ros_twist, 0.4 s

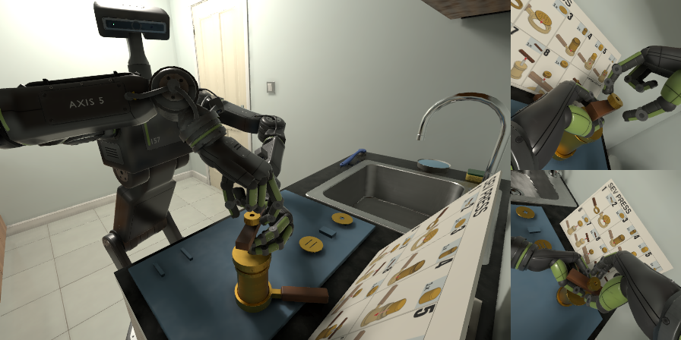R 548 -198 200, -1 0 -100, 96 29 -1, 38, tips 15 20 124, 24 73 125, 7 73 125, -10 40 66, -22 39 59. L 554 -202 142, -8 -99 -15, -100 8 -1, 5, tips 15 -35 124, 23 -54 124, 6 -55 125, -11 -43 56, -22 -41 51. Base. Camera 743 -488 420, -49 79 -37, 85 52 -3

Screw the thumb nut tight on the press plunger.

right_twist: {linear: {x: 0.002, y: 0.000, z: 0.002}, angular: {x: 0.01, y: -0.01, z: 0.41}}
right_gripper: {position: 0.038}
right_thumb: {thumb_x: 0.000, thumb_y: 0.000, thumb_z: 0.000}
right_index: {index_x: 0.000, index_y: 0.000, index_z: 0.000}
right_middle: {middle_x: 0.000, middle_y: 0.000, middle_z: 0.000}
right_ring: {ring_x: 0.000, ring_y: 0.000, ring_z: 0.000}
right_little: {little_x: 0.000, little_y: 0.000, little_z: 0.000}
left_twist: {linear: {x: 0.000, y: 0.000, z: 0.000}, angular: {x: 0.00, y: 0.00, z: 0.00}}
left_gripper: {position: 0.000}
left_thumb: {thumb_x: 0.000, thumb_y: 0.000, thumb_z: 0.000}
left_index: {index_x: 0.000, index_y: 0.000, index_z: 0.000}
left_middle: {middle_x: 0.000, middle_y: 0.000, middle_z: 0.000}
left_ring: {ring_x: 0.000, ring_y: 0.000, ring_z: 0.000}
left_little: {little_x: 0.000, little_y: 0.000, little_z: 0.000}
cmd_vel: {linear: {x: 0.000, y: 0.000}, angular: {z: 0.000}}
